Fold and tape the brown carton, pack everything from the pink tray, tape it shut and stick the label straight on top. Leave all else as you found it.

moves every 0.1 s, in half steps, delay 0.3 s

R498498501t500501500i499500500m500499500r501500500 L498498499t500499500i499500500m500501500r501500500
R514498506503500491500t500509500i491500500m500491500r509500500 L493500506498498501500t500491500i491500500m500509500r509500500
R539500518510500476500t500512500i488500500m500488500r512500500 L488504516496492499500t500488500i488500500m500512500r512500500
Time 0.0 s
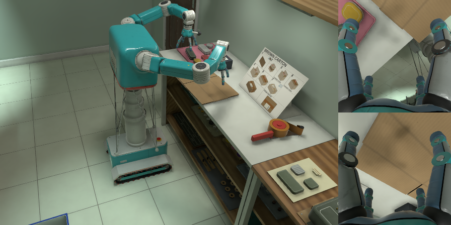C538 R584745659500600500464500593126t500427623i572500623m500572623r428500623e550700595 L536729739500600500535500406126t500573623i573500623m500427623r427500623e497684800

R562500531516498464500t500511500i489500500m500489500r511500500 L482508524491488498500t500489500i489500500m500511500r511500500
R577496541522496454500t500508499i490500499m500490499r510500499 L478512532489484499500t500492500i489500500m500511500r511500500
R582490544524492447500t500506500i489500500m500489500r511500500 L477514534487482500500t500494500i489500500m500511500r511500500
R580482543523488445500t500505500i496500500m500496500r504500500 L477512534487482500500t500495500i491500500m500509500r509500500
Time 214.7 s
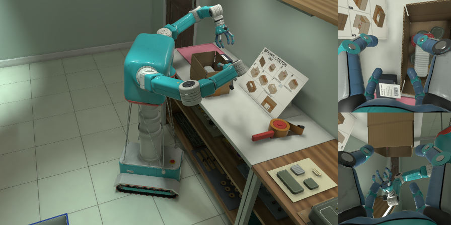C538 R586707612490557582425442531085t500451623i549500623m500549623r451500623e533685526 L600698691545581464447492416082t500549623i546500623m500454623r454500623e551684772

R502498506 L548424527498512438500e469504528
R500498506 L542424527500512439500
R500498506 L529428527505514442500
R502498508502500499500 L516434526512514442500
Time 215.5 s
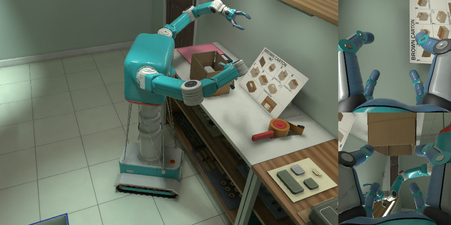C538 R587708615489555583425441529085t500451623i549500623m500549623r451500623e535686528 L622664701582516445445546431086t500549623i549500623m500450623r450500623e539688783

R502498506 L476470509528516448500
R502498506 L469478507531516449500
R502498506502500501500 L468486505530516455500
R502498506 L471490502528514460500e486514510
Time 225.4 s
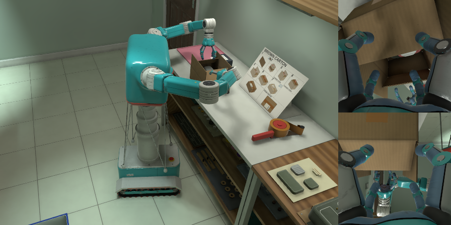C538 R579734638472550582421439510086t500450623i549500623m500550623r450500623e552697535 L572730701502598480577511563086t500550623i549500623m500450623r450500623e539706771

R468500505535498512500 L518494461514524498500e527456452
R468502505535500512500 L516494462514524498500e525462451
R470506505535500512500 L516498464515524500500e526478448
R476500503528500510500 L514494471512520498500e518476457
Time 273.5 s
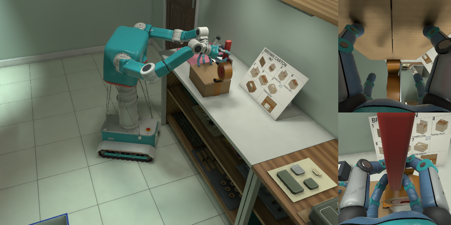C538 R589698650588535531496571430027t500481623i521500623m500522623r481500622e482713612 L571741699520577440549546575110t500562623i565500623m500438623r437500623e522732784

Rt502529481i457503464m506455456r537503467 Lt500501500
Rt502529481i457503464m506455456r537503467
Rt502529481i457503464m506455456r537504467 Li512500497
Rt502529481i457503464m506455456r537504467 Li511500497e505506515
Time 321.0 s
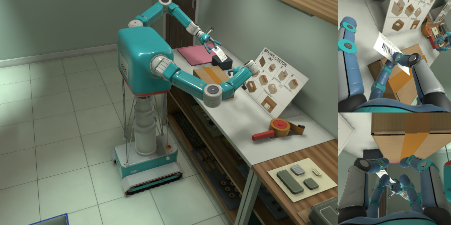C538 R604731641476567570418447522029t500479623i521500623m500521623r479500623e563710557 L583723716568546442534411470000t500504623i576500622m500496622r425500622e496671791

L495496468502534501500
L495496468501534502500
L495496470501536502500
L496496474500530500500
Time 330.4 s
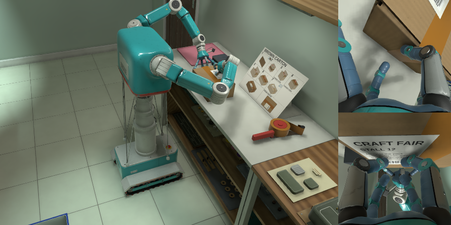C538 R587745687477567570418448523030t500478623i523500623m500521623r479500623e576722583 L571760713525571434525429434030t500522623i595500610m500478623r408500612e512671772

R490510522
R493510512i506500502
hold
hold
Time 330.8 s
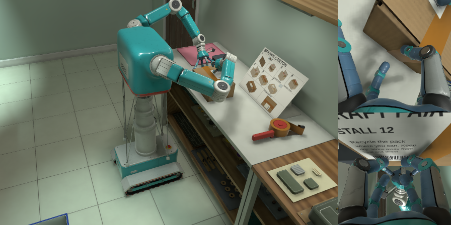C538 R585745694477567571418448523029t500478623i522500623m500521623r479500623e577722587 L571760713525571434525429434030t500522623i595500610m500478623r408500612e512671772

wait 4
Ri505500502 L499498502
Rt500495501
hold
hold
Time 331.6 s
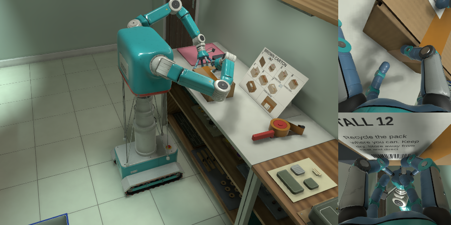C538 R584745694477567571418448523029t500479623i522500623m500521623r479500623e577722588 L571760713525571434525429434030t500522623i595500610m500478623r408500612e512671772

R500486494 L493478517
R505462482 L485456534
R516446456t500499501i501500501e495480470 L483432541
R523446432t500503499i497500499 L482416537
R528450420500498500500t500504499i495500498 L485408532e449446518
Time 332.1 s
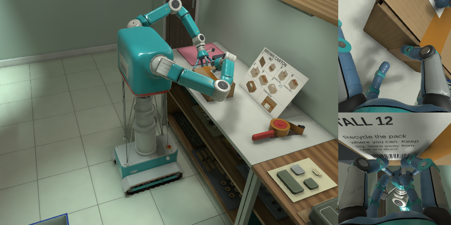C538 R585742693477567570418447523033t500474624i526500625m500521623r479500623e577720587 L570756717525570434525429434030t500522623i595500610m500478623r408500612e509667774

R530452420 L486406531e445458527
R529454422 L488406531e446468529
R529452422500498500500 L487410527e448474528
R528454420 L488428522e461484522
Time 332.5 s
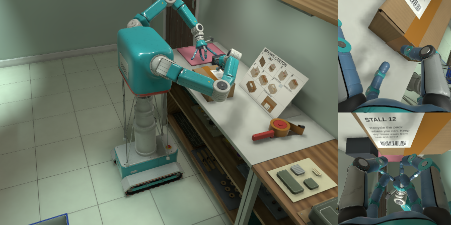C538 R590733679476567570418448522031t500477624i523500624m500521623r479500623e574715576 L567739724525570434525429434030t500522623i595500610m500478623r408500612e498655778

R529456424 L493450517e474486510
R523464439 L496474507e489492503
R514474458500498500500 Le498498501
R506486479
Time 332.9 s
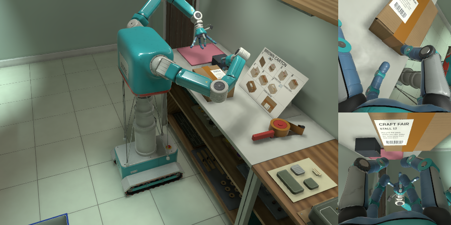C538 R597723661476567570418448522030t500478623i522500623m500521623r479500623e570709567 L565722730525570434524429434030t500522623i595500610m500479623r408500612e489650783

hold
hold
hold
hold
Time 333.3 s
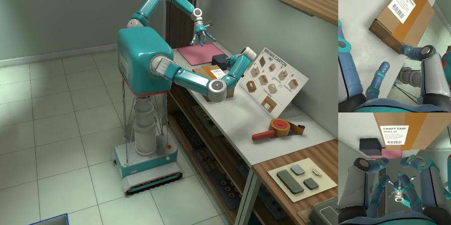C538 R600719654475567570418448521030t500478623i522500623m500521623r479500623e569707565 L565721730525571434525429434030t500522623i595500610m500479623r408500612e488650783

hold
hold
hold
hold
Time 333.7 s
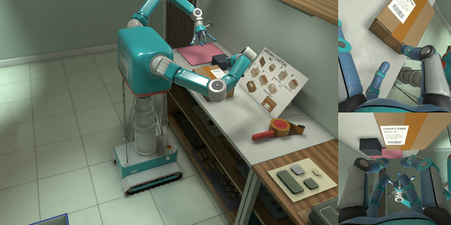C538 R600719654475567570417448521030t500478623i522500623m500521623r479500623e569707565 L565721730525570434524429434030t500522623i595500610m500479623r408500612e488650783

hold
hold
hold
hold
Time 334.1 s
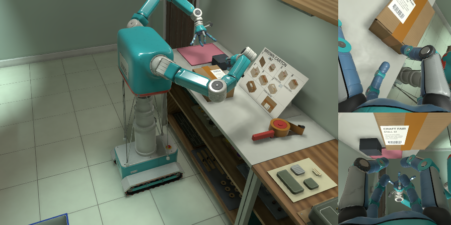C538 R600719654475567570417448521030t500478623i522500623m500521623r479500623e569707565 L565721730525570434524429434030t500522623i595500610m500479623r408500612e488650783

done
